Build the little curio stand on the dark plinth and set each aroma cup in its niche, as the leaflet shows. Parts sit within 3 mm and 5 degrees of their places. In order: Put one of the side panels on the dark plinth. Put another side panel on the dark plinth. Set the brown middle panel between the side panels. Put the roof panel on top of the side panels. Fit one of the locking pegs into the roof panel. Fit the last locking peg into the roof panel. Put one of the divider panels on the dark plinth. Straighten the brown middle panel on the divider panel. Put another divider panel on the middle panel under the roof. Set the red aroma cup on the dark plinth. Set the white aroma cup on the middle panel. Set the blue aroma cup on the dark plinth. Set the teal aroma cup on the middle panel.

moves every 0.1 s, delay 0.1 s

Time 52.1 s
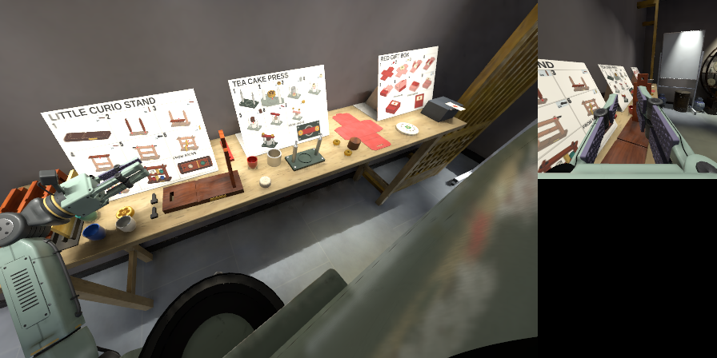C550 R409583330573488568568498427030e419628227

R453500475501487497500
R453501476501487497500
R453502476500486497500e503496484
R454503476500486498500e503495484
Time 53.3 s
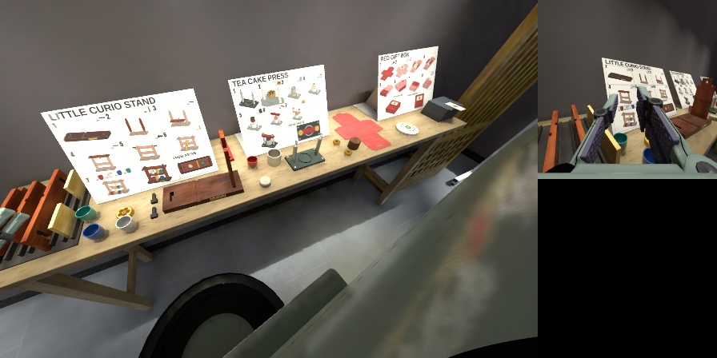C550 R349591297514485598598490485030e423625211

R456522477494481500500
R458528479493480501500
R462532482491479502500e509503488
R467537486489479503500
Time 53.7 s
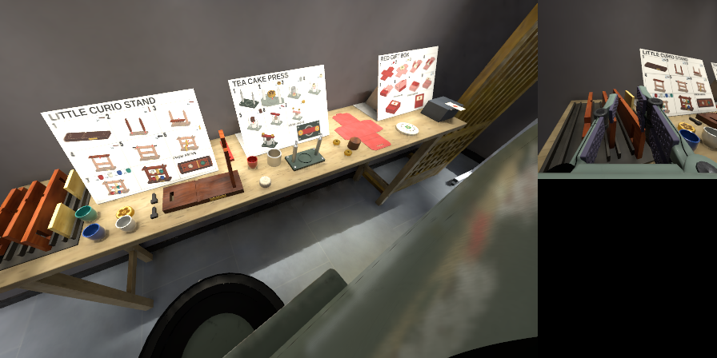C550 R330603288484496599598491515030e426626207

R473537489489480503500
R479531498491485503500
R485521506493490502500
R490513510496495501500
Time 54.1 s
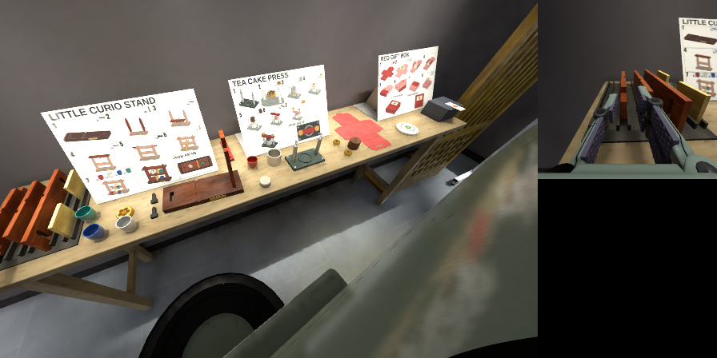C550 R320616286463507593593499537030e429628206

R495505509
R498501505499499500500
R500500502
hold
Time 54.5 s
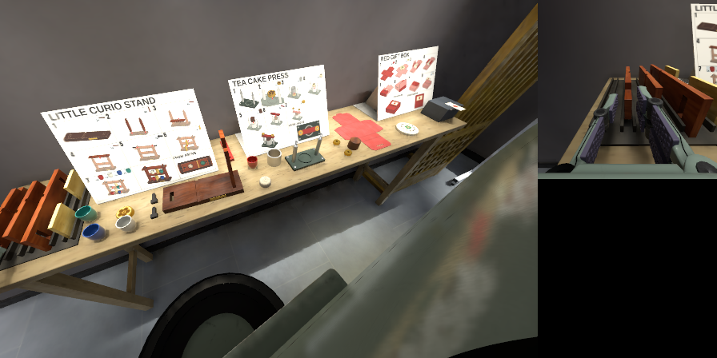C550 R319617289461509592592500539030e428628207

hold
hold
R497501509
R493502518
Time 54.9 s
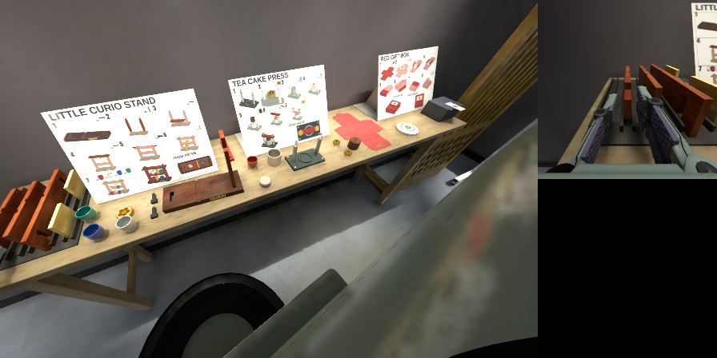C550 R318617290461509592592500539030e427628207

R491502524
R490502524
R491502521500500500500
R492502518
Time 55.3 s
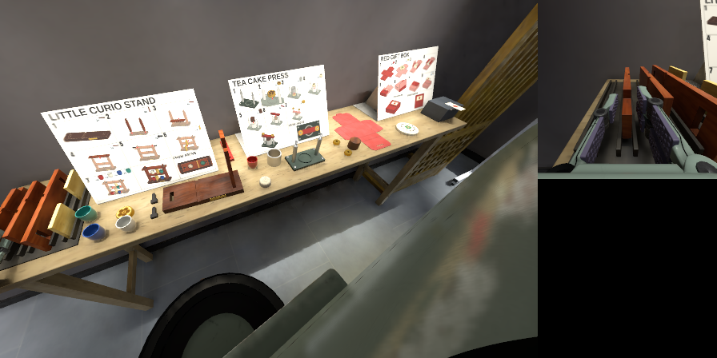C550 R314618300462509592592500539030e422626214

R494501513
R497501509
R498500504
hold
